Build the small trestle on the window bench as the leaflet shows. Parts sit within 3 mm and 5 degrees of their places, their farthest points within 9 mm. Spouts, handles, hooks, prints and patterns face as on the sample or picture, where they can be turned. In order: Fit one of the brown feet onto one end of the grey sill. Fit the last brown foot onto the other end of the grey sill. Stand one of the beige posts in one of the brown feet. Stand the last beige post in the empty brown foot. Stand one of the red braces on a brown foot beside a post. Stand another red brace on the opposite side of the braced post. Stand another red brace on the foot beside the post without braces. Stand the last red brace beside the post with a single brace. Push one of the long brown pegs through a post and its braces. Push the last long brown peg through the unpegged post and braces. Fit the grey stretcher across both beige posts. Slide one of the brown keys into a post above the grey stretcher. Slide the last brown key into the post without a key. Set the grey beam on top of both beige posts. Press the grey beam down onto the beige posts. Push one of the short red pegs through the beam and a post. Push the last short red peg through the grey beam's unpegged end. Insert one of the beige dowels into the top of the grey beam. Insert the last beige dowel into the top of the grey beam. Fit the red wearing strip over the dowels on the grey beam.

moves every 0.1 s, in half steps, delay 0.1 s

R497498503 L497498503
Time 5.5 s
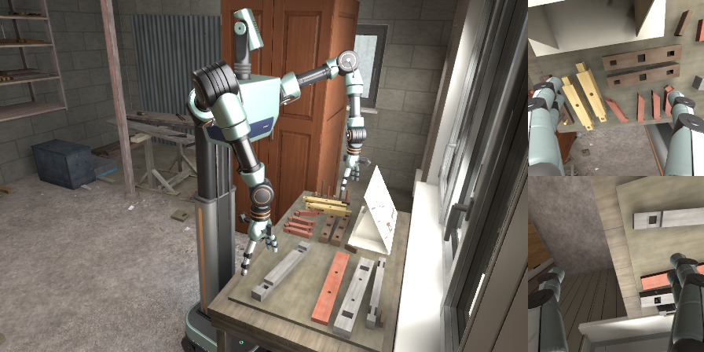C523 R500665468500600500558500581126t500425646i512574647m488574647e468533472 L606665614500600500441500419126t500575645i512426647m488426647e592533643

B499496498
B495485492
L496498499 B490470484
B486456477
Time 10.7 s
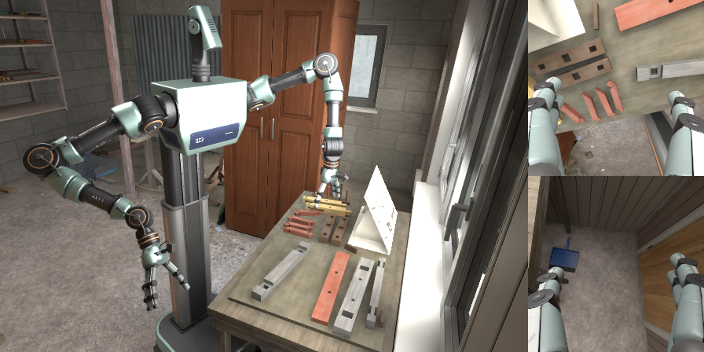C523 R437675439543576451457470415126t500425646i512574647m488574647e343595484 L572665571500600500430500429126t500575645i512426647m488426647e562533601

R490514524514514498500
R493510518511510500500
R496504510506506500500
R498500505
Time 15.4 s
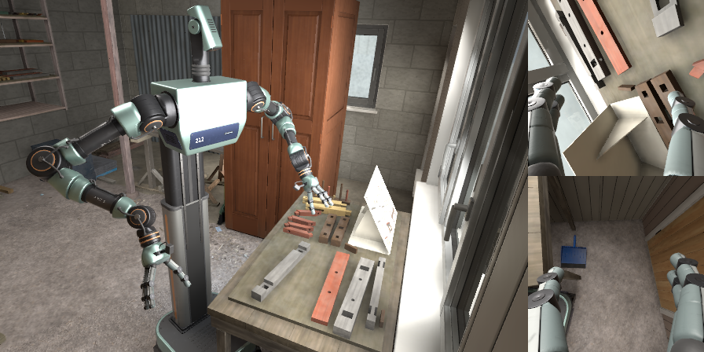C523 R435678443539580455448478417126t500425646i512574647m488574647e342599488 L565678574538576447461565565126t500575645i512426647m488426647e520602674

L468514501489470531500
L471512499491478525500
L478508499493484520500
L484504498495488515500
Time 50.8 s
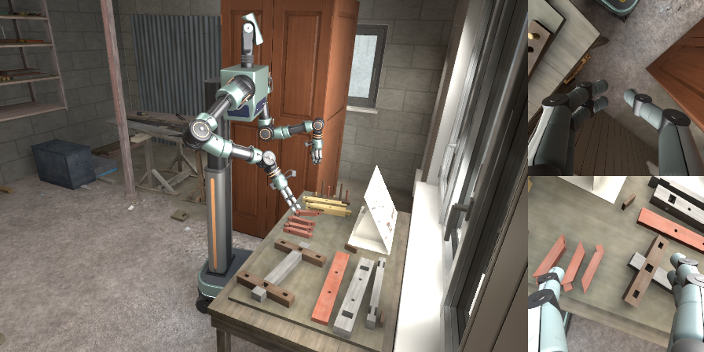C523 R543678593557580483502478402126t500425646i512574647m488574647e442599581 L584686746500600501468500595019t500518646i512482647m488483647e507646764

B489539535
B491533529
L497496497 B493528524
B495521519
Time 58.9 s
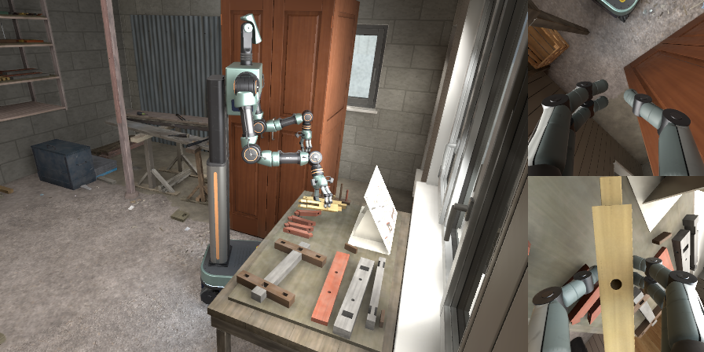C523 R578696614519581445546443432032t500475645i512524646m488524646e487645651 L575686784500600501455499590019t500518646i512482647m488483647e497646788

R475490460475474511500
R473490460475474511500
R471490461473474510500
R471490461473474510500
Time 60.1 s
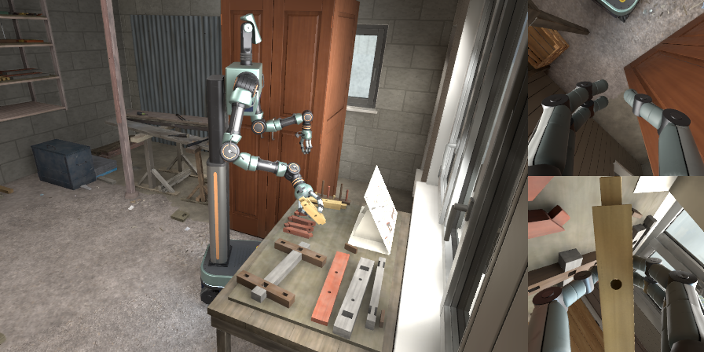C523 R562691586543551425581442508032t500475645i512524646m488524646e461636633 L575686784500600501455499590019t500518646i512482647m488483647e497646788

R473490460475474511500
R471490459475474511500
R471490459475474511500
R471488459475474511500
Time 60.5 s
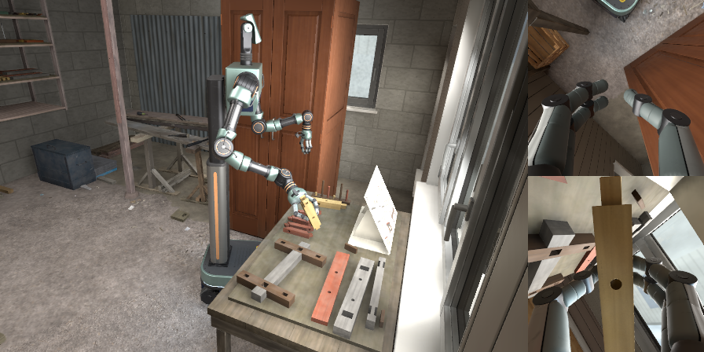C523 R557689577554541427581453534032t500475645i512524646m488524646e454629624 L575686783500600501455499590019t500518646i512482647m488483647e497646788

R473488462475474511500
R471490459473474510500
R473490460475474511500
R471490459475474511500
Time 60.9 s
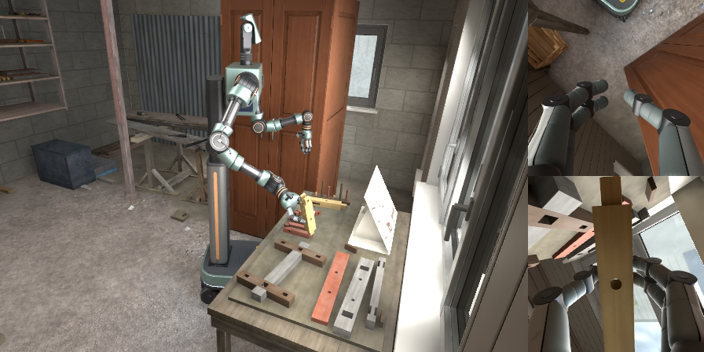C523 R551687568566533432575468557032t500475645i512524646m488524646e450620616 L575686783500600501455499590019t500518646i512482647m488483647e497646788

R471488459475474511500
R471488459475474511500
R471488459473474512500
R475490462475476511500
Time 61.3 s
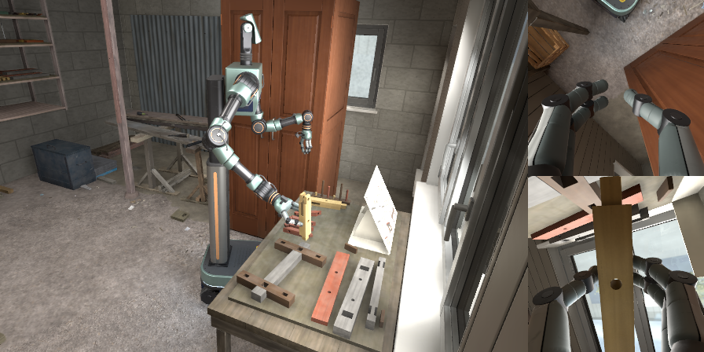C523 R546685559576527441564487576032t500475645i512524646m488524646e449612609 L575686783500600501455499590019t500518646i512482647m488483647e498646788

R479492468480480508500
R484504478485486506500
R490516491491492501500
R494514498
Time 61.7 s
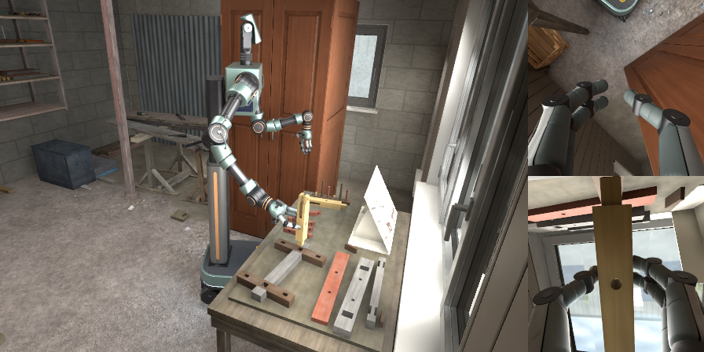C523 R543687553581524447555498583032t500475645i512524646m488524646e450612609 L575686783500600501455499590019t500518646i512482647m488483647e498646788

R497504501
R499498502499500502500
hold
R497498503
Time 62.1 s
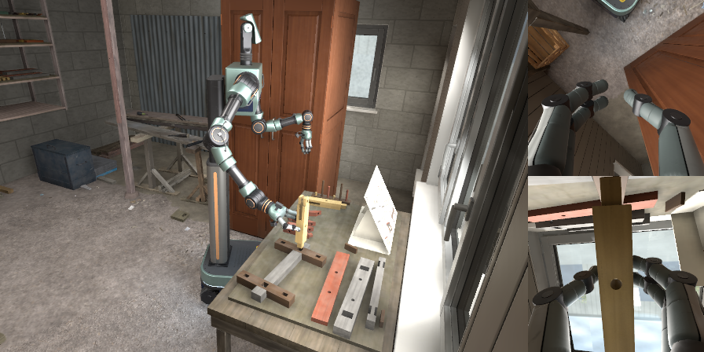C523 R543688553581525447555499584032t500475645i512524646m488524646e450613610 L575686783500600501455499590019t500518646i512482647m488483647e498646788

hold
hold
R499502502
R499510502500502500500
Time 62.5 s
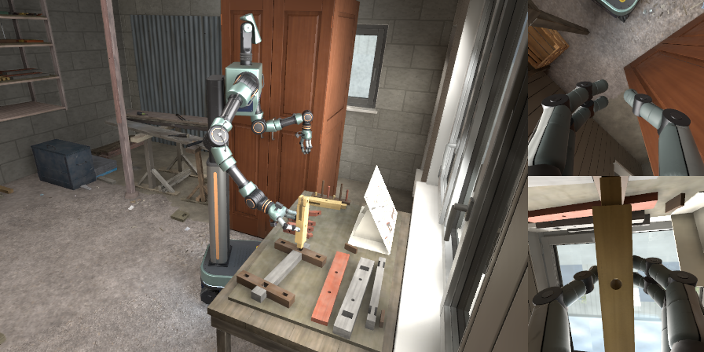C523 R543689553581525447555499584032t500475645i512524646m488524646e451614610 L575686783500600501455499590019t500518646i512482647m488483647e498646788

R499512504
R499508504
R497508503
R499508502
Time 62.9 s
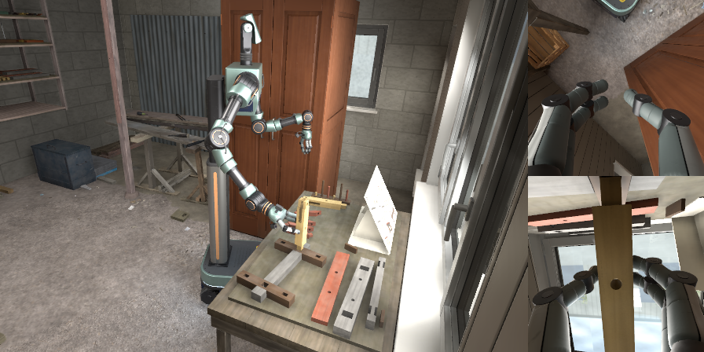C523 R543692553581525446556499583032t500475645i512524646m488524646e452617612 L575686783500600501455499590019t500518646i512482647m488483647e498646788

R497512501
R497516503
R497522501
R497526501
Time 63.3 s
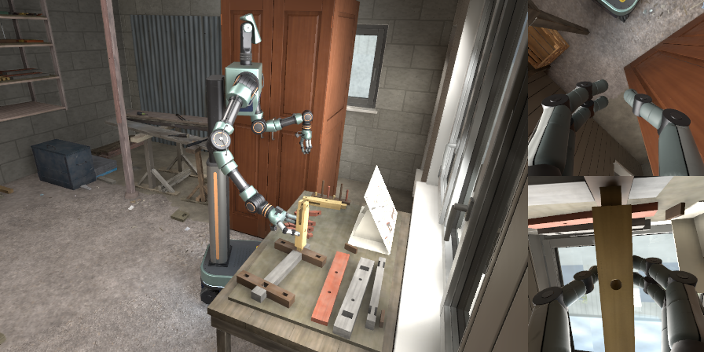C523 R543695553581524446555499583032t500475645i512524646m488524646e454620615 L575686784500600501455499590019t500518646i512482647m488483647e498646788

R497528501502500501500
R497528501
R497526501
R497524501
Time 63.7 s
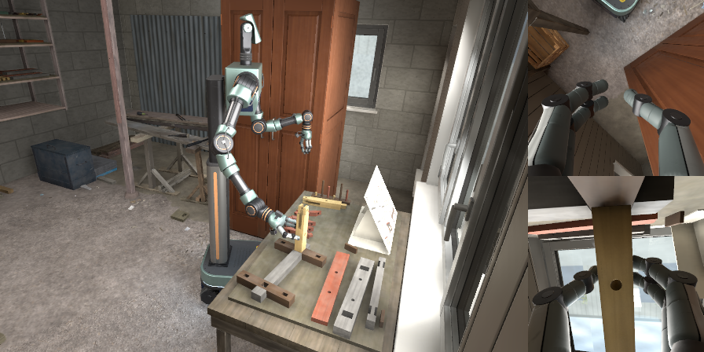C523 R543699553581523446555499583032t500475645i512524646m488524646e457625618 L575686784500600501455500590019t500518646i512482647m488483647e498646788

R496526501
hold
hold
hold
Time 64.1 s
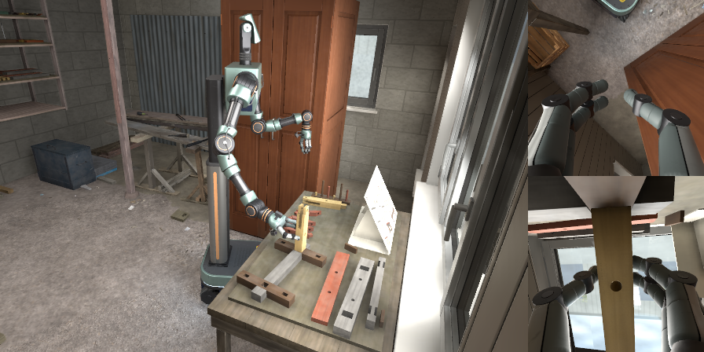C523 R543699553581522446555499583032t500475645i512524646m488524646e458626618 L574686784501600501455500590019t500518646i512482647m488483647e497646788

R496512501501500503500t500527489i500480493m500479493
R497500501500500500500t500512497i500491498m500491498
R497498501t500499500i500501500m500501500
Rt500498500i500502500m500502500
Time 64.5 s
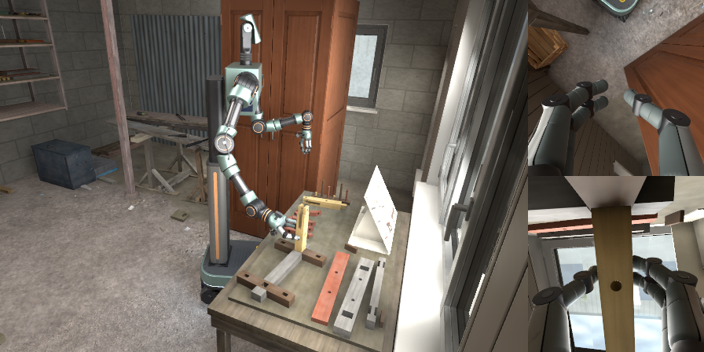C523 R543699553581522446555499583034t500473645i512525646m488525647e457625618 L575686784500600501455499590019t500518646i512482647m488483647e498646788

R499500502500500500500t500497500i500503500m500503500
R496498505t500497500i500503500m500503500
R480492515t500491500i500509500m500509500
R465486524t500495500i500505500m500505500
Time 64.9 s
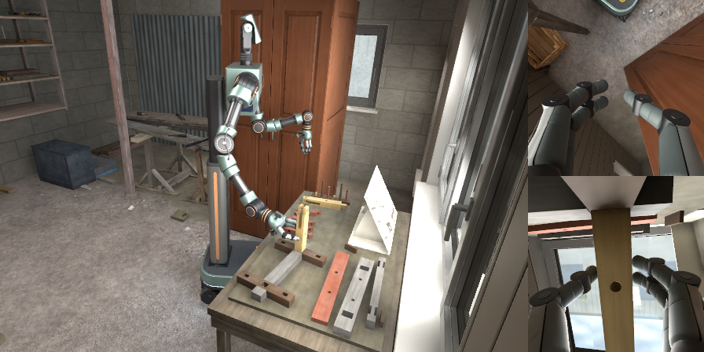C523 R542699555581522446555499583044t500468645i512529646m488529647e455624618 L575686783500600501455499590019t500518646i512482647m488483647e498646788

R460486533501500503500t500496500i500505500m500505500
R466488539503498505500
R482492549506496513500
R498496556508496520500
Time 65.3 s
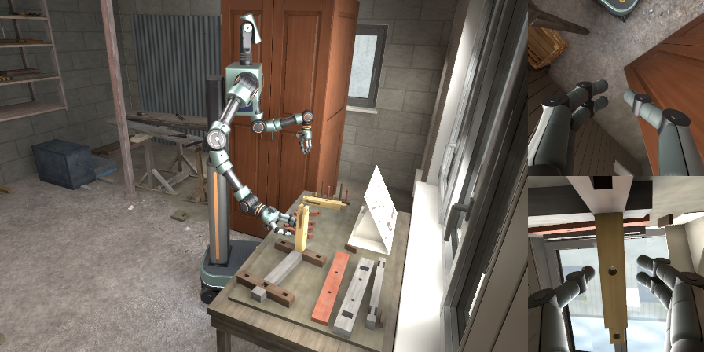C523 R535697563581528448554499584052t500465645i512534646m488534647e446617616 L575685783500600501455499590019t500518646i512482647m488483647e498646788

R508498558510496522500
R511500556510496522500
R512500554510494520500
R512500552511496518500
